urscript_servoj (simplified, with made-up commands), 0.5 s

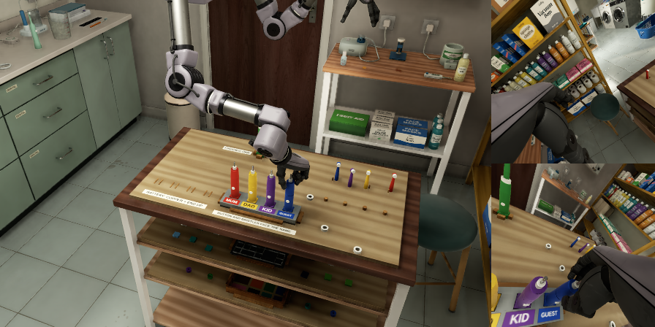R joints 8 27 77 61 -72 -72, 450 -382 145, 1 -2 -100, 51 86 -1, 30, tips 15 25 124, 22 69 125, 5 69 125, -11 40 66, -27 38 59. L joints 24 2 120 2 -107 1, 520 278 461, 0 0 -100, -100 0 0, 96, tips 15 12 123, 26 -105 124, 5 -106 125, -16 -106 122, -40 -102 103. Torso joints 781. Base. Camera 679 -1402 953, -28 77 -58, 94 35 0
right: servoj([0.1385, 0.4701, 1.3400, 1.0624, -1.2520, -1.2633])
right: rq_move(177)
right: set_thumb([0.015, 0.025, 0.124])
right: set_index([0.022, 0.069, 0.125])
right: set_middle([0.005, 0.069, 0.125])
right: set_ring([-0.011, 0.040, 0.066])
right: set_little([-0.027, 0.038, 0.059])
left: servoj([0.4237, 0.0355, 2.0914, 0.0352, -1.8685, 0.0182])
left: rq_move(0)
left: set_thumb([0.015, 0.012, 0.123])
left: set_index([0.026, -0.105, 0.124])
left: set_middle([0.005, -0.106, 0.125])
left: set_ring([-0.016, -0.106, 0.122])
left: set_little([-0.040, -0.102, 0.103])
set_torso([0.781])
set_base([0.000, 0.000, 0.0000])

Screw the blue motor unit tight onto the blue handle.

right: servoj([0.2857, 0.4497, 1.1541, 1.0834, -1.4709, -1.5973])
right: rq_move(239)
right: set_thumb([0.016, 0.036, 0.123])
right: set_index([0.022, 0.061, 0.124])
right: set_middle([0.005, 0.061, 0.124])
right: set_ring([-0.011, 0.040, 0.064])
right: set_little([-0.027, 0.038, 0.058])
left: servoj([0.4244, 0.0363, 2.0908, 0.0368, -1.8688, 0.0191])
